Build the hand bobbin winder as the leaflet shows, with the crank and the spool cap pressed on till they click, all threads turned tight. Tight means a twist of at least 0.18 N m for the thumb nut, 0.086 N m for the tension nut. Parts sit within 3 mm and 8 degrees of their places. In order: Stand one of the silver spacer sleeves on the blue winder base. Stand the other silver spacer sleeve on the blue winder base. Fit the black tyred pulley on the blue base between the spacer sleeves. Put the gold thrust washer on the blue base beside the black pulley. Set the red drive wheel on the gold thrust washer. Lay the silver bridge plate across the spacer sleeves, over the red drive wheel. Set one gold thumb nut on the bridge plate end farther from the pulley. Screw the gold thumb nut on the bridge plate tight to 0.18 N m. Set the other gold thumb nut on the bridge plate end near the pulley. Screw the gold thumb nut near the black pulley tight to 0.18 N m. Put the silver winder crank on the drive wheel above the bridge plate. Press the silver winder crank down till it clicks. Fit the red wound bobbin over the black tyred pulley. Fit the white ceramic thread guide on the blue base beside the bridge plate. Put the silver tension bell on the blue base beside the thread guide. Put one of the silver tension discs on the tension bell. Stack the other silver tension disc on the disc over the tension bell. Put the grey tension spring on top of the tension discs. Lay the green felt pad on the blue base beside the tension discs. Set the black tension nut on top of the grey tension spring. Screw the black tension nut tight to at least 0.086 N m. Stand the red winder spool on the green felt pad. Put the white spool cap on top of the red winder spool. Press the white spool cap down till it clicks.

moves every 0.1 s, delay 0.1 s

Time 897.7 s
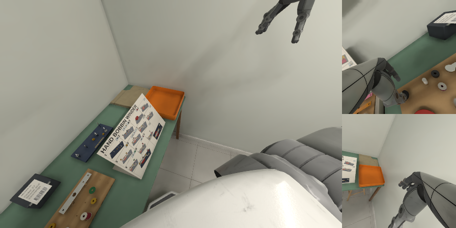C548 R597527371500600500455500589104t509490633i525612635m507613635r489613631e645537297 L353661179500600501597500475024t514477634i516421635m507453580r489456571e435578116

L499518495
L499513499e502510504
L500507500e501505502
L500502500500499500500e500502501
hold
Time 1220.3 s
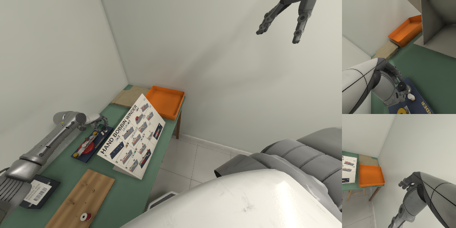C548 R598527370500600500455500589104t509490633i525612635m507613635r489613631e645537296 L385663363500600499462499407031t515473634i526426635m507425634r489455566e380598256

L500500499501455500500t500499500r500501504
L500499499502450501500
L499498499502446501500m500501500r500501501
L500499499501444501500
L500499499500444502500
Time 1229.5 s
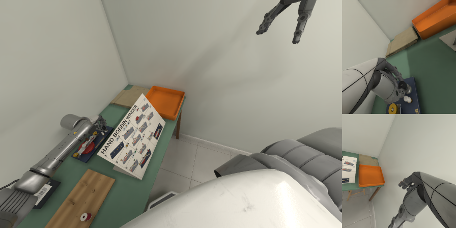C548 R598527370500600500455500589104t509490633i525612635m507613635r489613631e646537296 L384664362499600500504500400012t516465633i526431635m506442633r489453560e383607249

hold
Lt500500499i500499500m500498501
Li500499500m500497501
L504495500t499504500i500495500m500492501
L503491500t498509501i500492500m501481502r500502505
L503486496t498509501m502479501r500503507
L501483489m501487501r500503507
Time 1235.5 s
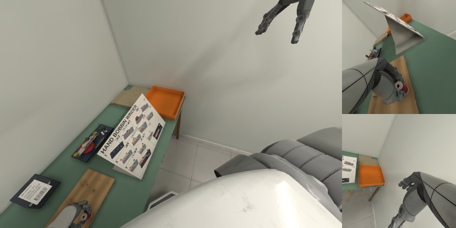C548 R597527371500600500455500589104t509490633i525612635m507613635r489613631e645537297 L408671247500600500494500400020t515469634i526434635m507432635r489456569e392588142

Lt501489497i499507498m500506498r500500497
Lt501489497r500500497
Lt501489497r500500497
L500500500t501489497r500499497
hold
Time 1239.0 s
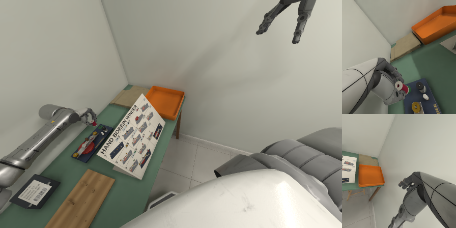C548 R598527370500600500455500589104t509490633i525612635m507613635r489613631e645537296 L374648366501600499493499400019t515469634i526435635m507433635r489453560e374593251

L494507515
L497510504
L498509499
hold
hold
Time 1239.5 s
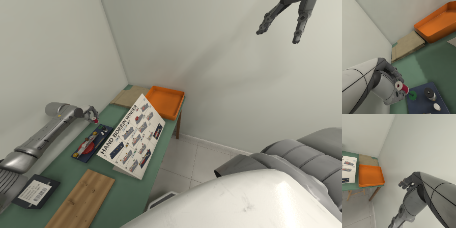C548 R598527370500600500455500589104t509490633i525612635m507613635r489613631e645537296 L372652372500600500494500400019t515469634i526435635m507433635r489453560e379592260

L500500498
hold
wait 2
L499498498
hold
hold
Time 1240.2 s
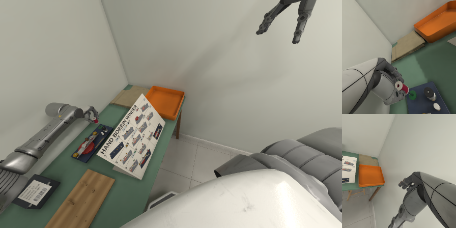C548 R598527370500600500455500589104t509490633i525612635m507613635r489613631e645537296 L371652372500600500494500400019t515469634i526435635m507433635r489453560e379593260

L500499498
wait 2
L500501498501500500500
L501503498502500500500
L501504498
L500505498
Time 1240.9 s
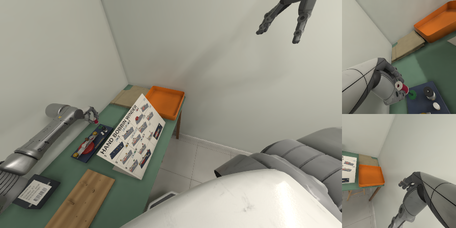C548 R598527370500600500455500589104t509490633i525612635m507613635r489613631e645537296 L372653372500600501494501400019t515469634i526435635m507433635r489453560e379593259

L500509498
L500513498
L499518498
L500520499
L500518499
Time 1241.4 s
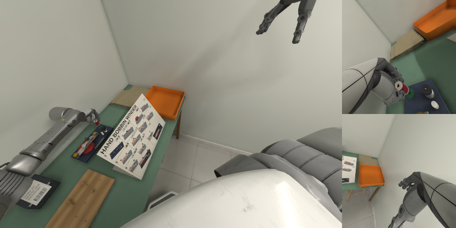C548 R598527370500600500455500589104t509490633i525612635m507613635r489613631e645537296 L372659372500600501494501400019t515469634i526435635m507433635r489453560e381596260

L500514498
L500510498
L500506499
L500502499
hold
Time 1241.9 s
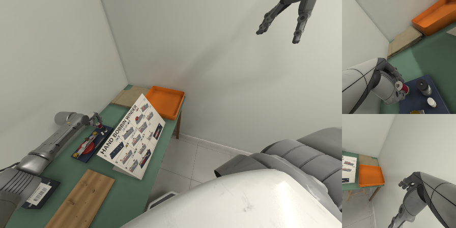C548 R598527370500600500455500589104t509490633i525612635m507613635r489613631e645537296 L372667372500600501494501400019t515469634i526435635m507433635r489453560e384598261

hold
Lt501494499i499503499m500503499
Lt500500501i500501500m500501500
Lt500501500i500499500m500499500
hold
Lt500500499i500499500m500499500
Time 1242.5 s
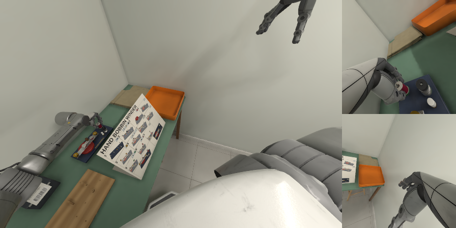C548 R598527370500600500455500589104t509490633i525612635m507613635r489613631e645537296 L372667372500600502494502400021t515471635i526434636m507432636r489453560e384599261

Lt500501500i500499500m500498500
L499495499t499505500i500494500m500494500
L500491498t499506500i500491500m500492500r500502505
L500486498t499504500m500494500r500503507
L500483499t500501500m500498500r500503507
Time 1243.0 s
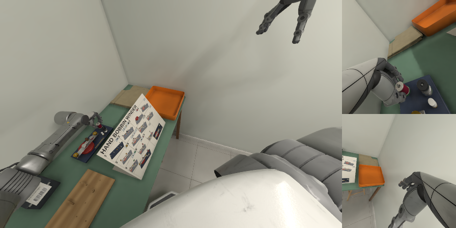C548 R598527370500600500455500589104t509490633i525612635m507613635r489613631e645537296 L372666371500600502494501400032t514475634i526428636m507426636r489454561e384598261

L500478499t500499500r500501506e492490499
L500477499e491489499
L499484498t500499500
Lr500500501
hold
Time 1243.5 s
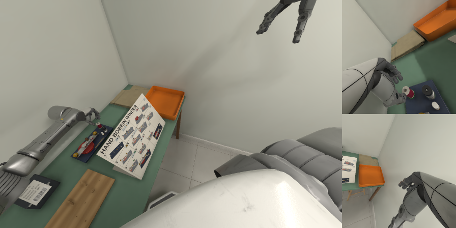C548 R598527370500600500455500589104t509490633i525612635m507613635r489613631e645537296 L372656372500600502494502400035t514475634i526424636m507424636r489456571e379594259

hold
L500499499
Lt499503501i499495501m499504497
Lt498514502i497483502m498518485
Lt496526501i496472501m499525467
Lt496528499i493472498m500523454
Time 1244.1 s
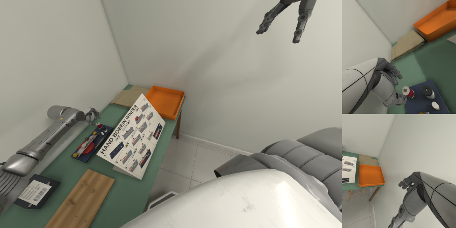C548 R598527370500600500455500589104t509490633i525612635m507613635r489613631e645537296 L372656372500600502494502400043t513484636i524412638m505437625r489457571e379594259

Lt497521497i494482496m501511466
Li495492497m501503483
Lm501500494
Lm500499496
L500499497t501497500i499500500
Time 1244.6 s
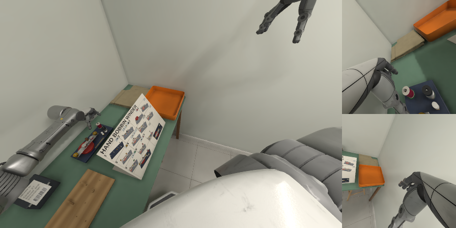C548 R598527370500600500455500589104t509490633i525612635m507613635r489613631e645537296 L372656371500600502494502400072t509510633i517390635m507453582r489457571e379594259

L500496487500499500500t501493500i500504500
L501493475500498500500t502491500i500507500
L502493462500497500500t501490501i500509500
L502494452500497500500t502490501i500510500
L502496447500496499500t502489500i500510500
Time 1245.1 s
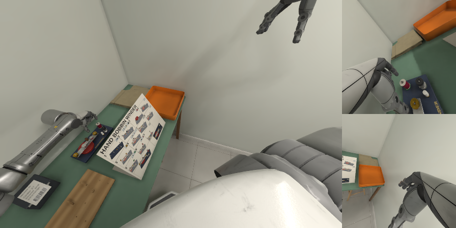C548 R598527370500600500455500589104t509490633i525612635m507613635r489613631e645537296 L372653360499600502497502400056t511498634i516400635m506453581r489457571e375596248

L502497445500495499500t502490500i500511500
L503499445499495499500t502491500i500510500
L503499446499495499500t502491500i500511500
L503498446499495499500t502490500i500511500
L502499445499494499500t501492500i500510500
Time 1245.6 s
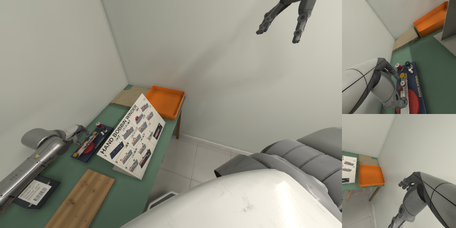C548 R598527371500600500455500589104t509490633i525612635m507613635r489613631e645537296 L374652331499600502506502400032t513483634i516417636m506453581r489457571e368600220

L502499445499494499500t501493500i500505500
L503499445499494500500t499500500i500505499m500500499
L503499445499494500500t501487497i502518496m500500497r500500498
L503501445499494499500t500500501i500501500m501500500r500500501
L502505446499494499500t499501500i499498501m500500501r500500501
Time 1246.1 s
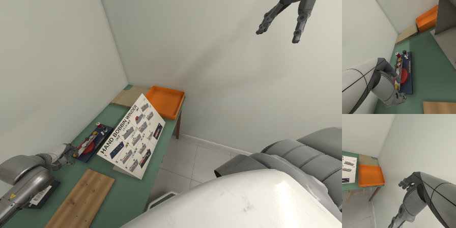C548 R598527371500600500455500589104t509490633i525612635m507613635r489613631e645537297 L376651303499600502518502402012t515471633i518433634m506453579r489457570e368598192

L502508446499493500500t499503501i498491502
L502510446499493500500e513488452
L503510446499494499500
L503510447499494499500
L502511446499494500500
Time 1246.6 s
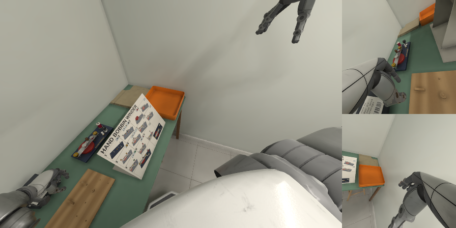C548 R597527371500600500455500589104t509490633i525612635m507613635r489613631e645537297 L377655275500600501529501404018t515474634i516425636m507453580r489457572e375592165

L502511446499494500500
L502511446500494500500
L503511446500495500500
L503511446499495500500
L502510448499495500500
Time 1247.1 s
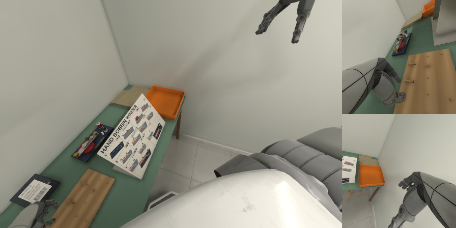C548 R597527371500600500455500589104t509490633i525612635m507613635r489613631e645537297 L379661247500600501539501408018t515473634i516425636m507453580r489457572e390584141

L502510452500496500500
L502511462500497500500
L501512474
L500513487499499500500
L499511496
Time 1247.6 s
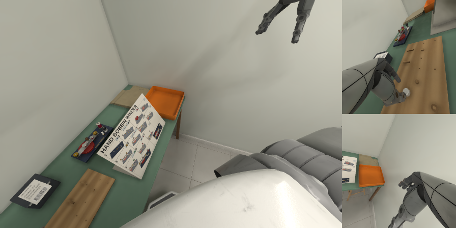C548 R597527371500600500455500589104t509490633i525612635m507613635r489613631e645537297 L380666227500600501544501410018t515473634i516425636m507453580r489457572e405578127

L499507499
hold
hold
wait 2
L500500500
hold
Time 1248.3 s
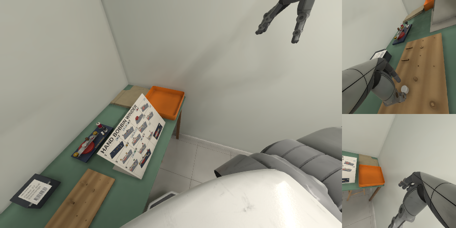C548 R597527371500600500455500589104t509490633i525612635m507613635r489613631e645537297 L380669227500600500544500410018t515473634i516425636m507453580r489457572e406580127

L500501500
hold
hold
hold
L500506500
L499513500
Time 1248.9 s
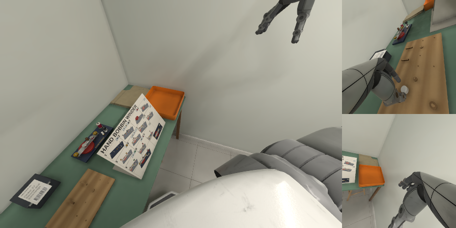C548 R597527371500600500455500589104t509490633i525612635m507613635r489613631e645537297 L380669227500600500544500410018t515473634i516425636m507453580r489457572e406581127

L499514499
L500510499
L500506499
hold
hold
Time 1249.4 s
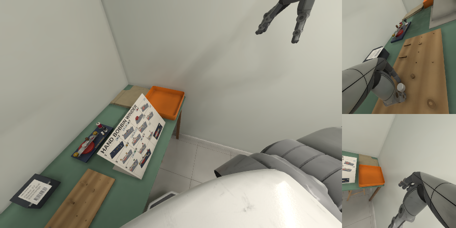C548 R597527371500600500455500589104t509490633i525612635m507613635r489613631e645537297 L380675227500600500544500410018t515473634i516425636m507453580r489457572e408585128

Lt500498500i500503500
Lt501495500i500506500
Li500506500
Lt501496500i501507499
Lt501496500i501507499
Li501506500
Lt500498499i500502499
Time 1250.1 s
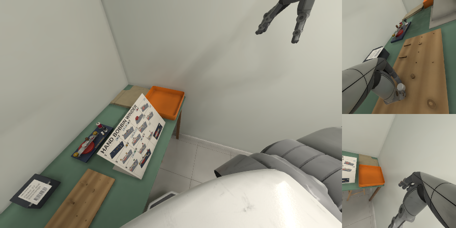C548 R597527371500600500455500589104t509490633i525612635m507613635r489613631e645537297 L380675227500600500544500410009t515468634i517433635m507453580r489457572e408585128

Lt500494498i500506498m500500498r500500497
Lt501492497i501507497m500500496
Lt501491498i501508498r500500497
Lt500492498m500500497r500500497
Lt500492498m500500497r500500497
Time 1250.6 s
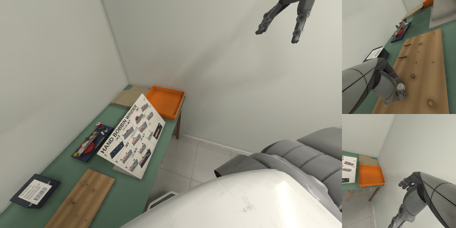C548 R597527371500600500455500589104t509490633i525612635m507613635r489613631e645537297 L380675227500600500544500410008t516467634i517434635m507453577r489457569e408585128

L500499500t500492499m500500497r500500497
L500494500t500492499m500500497r500500497
L500489501t500492498m500500497r500499497
L499485507
L499484516t500492498m500500497r500499498
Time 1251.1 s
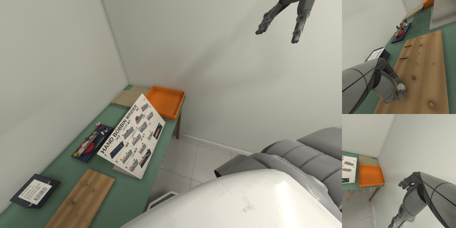C548 R597527371500600500455500589104t509490633i525612635m507613635r489613631e645537297 L380672228500600500544500410008t516467634i517434635m507452572r489456563e406583128

L498485532
L497488545500501500500t500492498m500500497r500499498e469514529
L497489551500502500500
L497489552500502500500
L497488552500502500500t500492498m500499499r500499499
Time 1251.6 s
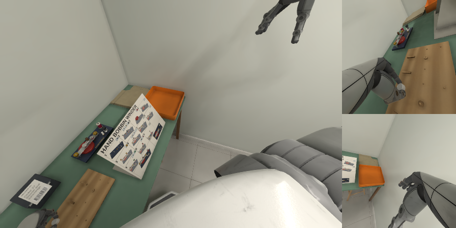C548 R597527371500600500455500589104t509490633i525612635m507613635r489613631e645537297 L379665249500600500543500410008t516467634i517434635m507452568r489455561e392591144

L497488552500502500500
L498488552501502500500
L498488552501502500500
L497488551501502500500
L497488551500502500500
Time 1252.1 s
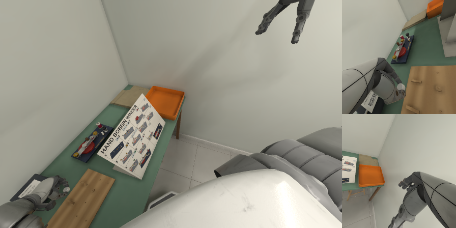C548 R597527371500600500455500589104t509490633i525612635m507613635r489613631e645537297 L377660274500600500540500408009t516467634i517434635m507451568r489454560e381600163

L498488551500502500500
L498488551501502500500
L498491551501503500500
L497494552e492506553
L497495552501502500500
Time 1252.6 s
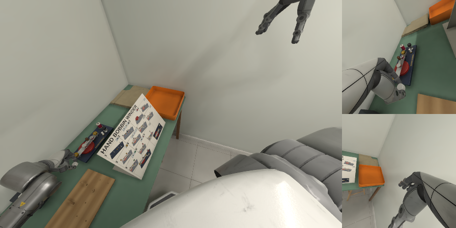C548 R597527371500600500455500589104t509490633i525612635m507613635r489613631e645537297 L376655302500600500536500407009t516467634i517434635m507451568r489454560e374606191

L497495552501502500500
L497496552501502500500
L497497552501502500500
L498498552501502500500
L497498552501502501500
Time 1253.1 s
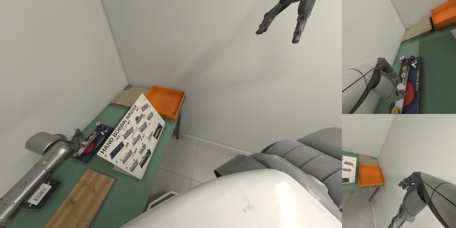C548 R598527371500600500455500589104t509490633i525612635m507613635r489613631e645537296 L374653331500600499532499405009t516467634i517434635m507451568r489454560e374608219

L497498552
L497498552501501500500
L497498550501501500500
L497499546501501501500
L497502535502501501500
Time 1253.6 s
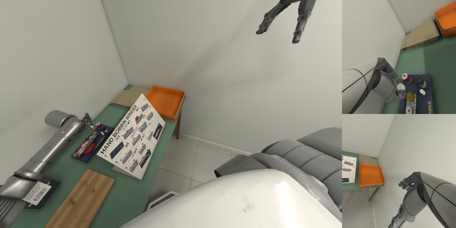C548 R598527370500600500455500589104t509490633i525612635m507613635r489613631e645537296 L373652360501600499529499404009t516467634i517434635m507451568r489454560e380604247

L498506524
L498509510t500492498
L499510502t500492498
L499508498t500492498
Lt500492498
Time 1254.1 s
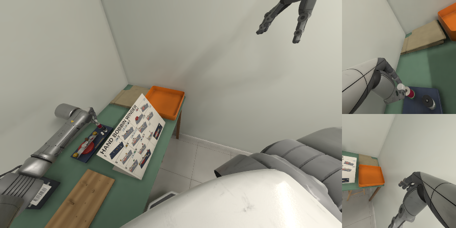C548 R598527370500600500455500589104t509490633i525612635m507613635r489613631e645537296 L372656372500600500528500404009t516467634i517434635m507451568r489454560e386602259

Lt500492498
Lt500492498
Lt500492498
Lt500492498
L499499497t500492498
Lt500492498
